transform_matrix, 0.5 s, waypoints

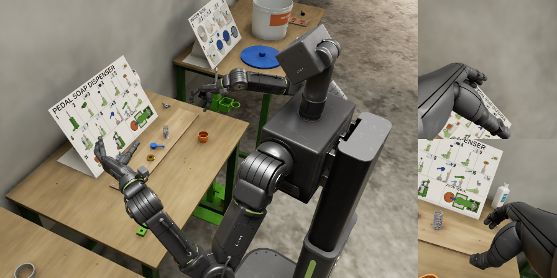R 557 -162 973, 19 41 -89, 98 1 21, 55, tips 13 6 104, 20 74 105, 6 74 105, -9 33 55, -18 33 50. L 429 367 1221, 55 -82 16, -83 -56 -6, 81, tips 13 10 103, 18 -89 104, 3 -89 105, -11 -90 102, -24 -88 86. Base. Camera -208 862 1934, 42 -61 -67, -81 -59 3
right matrix: -0.094 0.977 0.191 0.557 0.912 0.008 0.411 -0.162 0.400 0.213 -0.891 0.973; gripper: 0.055; thumb: 0.013 0.006 0.104; index: 0.020 0.074 0.105; middle: 0.006 0.074 0.105; ring: -0.009 0.033 0.055; little: -0.018 0.033 0.050
left matrix: -0.139 -0.826 0.546 0.429 0.101 -0.561 -0.822 0.367 0.985 -0.059 0.162 1.221; gripper: 0.081; thumb: 0.013 0.010 0.103; index: 0.018 -0.089 0.104; middle: 0.003 -0.089 0.105; ring: -0.011 -0.090 0.102; little: -0.024 -0.088 0.086
base: 0.000 0.000 0.000

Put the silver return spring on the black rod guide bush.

right matrix: 0.044 0.993 0.113 0.593 0.901 -0.088 0.425 -0.094 0.432 0.083 -0.898 0.964; gripper: 0.029; thumb: 0.013 0.019 0.103; index: 0.020 0.064 0.105; middle: 0.005 0.064 0.104; ring: -0.009 0.034 0.055
left matrix: -0.139 -0.826 0.546 0.429 0.100 -0.561 -0.822 0.367 0.985 -0.060 0.161 1.221
